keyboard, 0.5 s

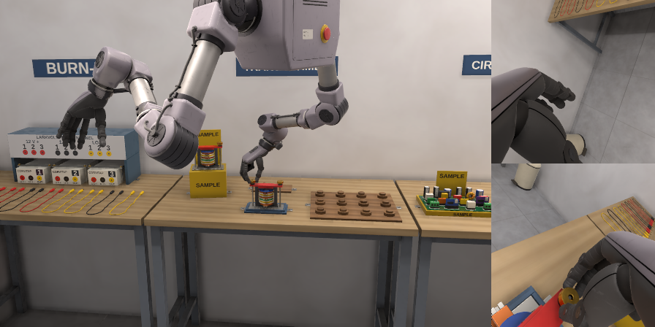R 18 567 1867, 0 100 0, -98 0 -20, 15, tips 13 31 124, 22 61 125, 5 60 125, -12 43 56, -28 40 50. L -418 272 1245, -4 95 -32, 79 -16 -59, 96, tips 15 12 123, 26 -105 124, 5 -106 125, -16 -106 122, -40 -102 103. Base. Camera 686, 0 26 97, 100 2 0

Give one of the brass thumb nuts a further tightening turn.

R> e7 x15
